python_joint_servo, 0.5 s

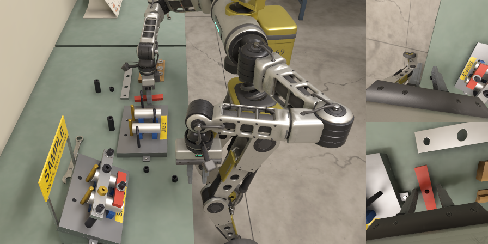R joints 71 42 -98 117 -114 78 79, 346 -136 14, 1 -1 -100, -1 -100 1, 48. L joints 87 112 -86 127 92 -91 -81, 240 450 173, 0 0 -100, 100 -10 0, 26. Torso joints 437. Base. Camera 355 1099 924, -9 -76 -65, -99 12 0
right.servo_j([1.233, 0.727, -1.718, 2.038, -1.981, 1.369, 1.384])
right.gripper.move(0.048)
left.servo_j([1.523, 1.960, -1.494, 2.221, 1.604, -1.583, -1.408])
left.gripper.move(0.026)
torso.move(0.437)
base.move(0.000, 0.000, 0.000)

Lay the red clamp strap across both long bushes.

right.servo_j([1.262, 0.735, -1.694, 2.065, -1.945, 1.402, 1.387])
right.gripper.move(0.000)
left.servo_j([1.523, 1.962, -1.494, 2.221, 1.603, -1.582, -1.409])
